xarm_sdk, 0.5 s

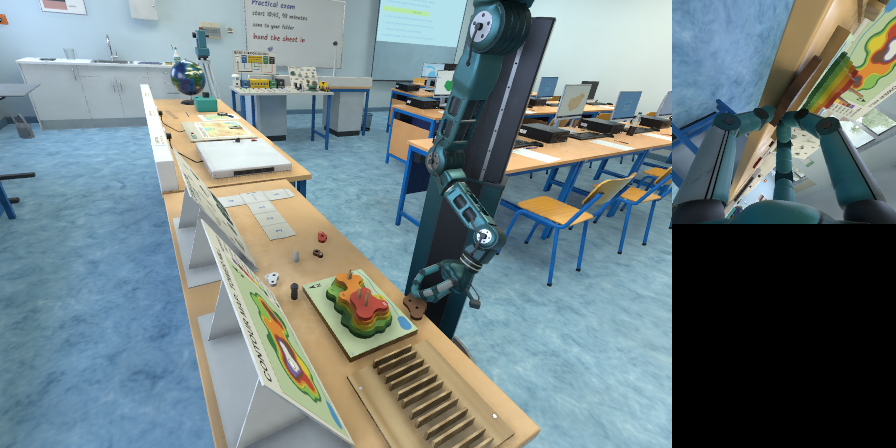R 295 5 820, 64 -63 -43, 31 -31 90, 5, tips 0 -20 154, 5 3 150, -5 3 149. Base. Camera 1022 148 1407, -76 -43 -49, -53 85 7
arm.set_servo_cartesian([294.5, 5.3, 820.5, 115.8, -0.2, 45.4])
arm.set_gripper_position(26)
arm.move_thumb(0.0, -19.9, 153.9)
arm.move_index(5.4, 3.1, 150.2)
arm.move_middle(-4.9, 2.8, 148.8)
base.move(0.0, 0.0, 0.0)

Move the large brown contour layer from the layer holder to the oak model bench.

arm.set_servo_cartesian([294.3, 5.4, 816.1, 117.2, 0.1, 45.2])
arm.set_gripper_position(628)
arm.move_thumb(0.0, -78.4, 154.4)
arm.move_index(66.4, 38.1, 154.3)
arm.move_middle(-66.1, 37.9, 155.0)
